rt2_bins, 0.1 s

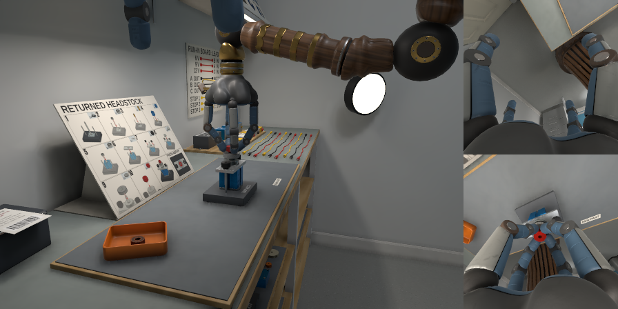R 533 -388 152, 0 0 -100, -98 -19 0, 19, tips 0 -20 178, 17 -5 177, 5 19 178, -21 6 178. L 559 205 368, 0 0 -100, 0 -100 0, 195, tips 0 110 179, 110 0 179, 0 -110 179, -110 0 179. Base. Camera 412 435 322, 14 -96 -23, -99 -15 0

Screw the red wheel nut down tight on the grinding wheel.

0 128 128 128 128 128 128 228 128 125 130 131 125 130 131 132 130 124 131 130 128 128 128 128 128 128 0 128 128 128 128 128 128 128 128 128 128 128 128 128 128 128
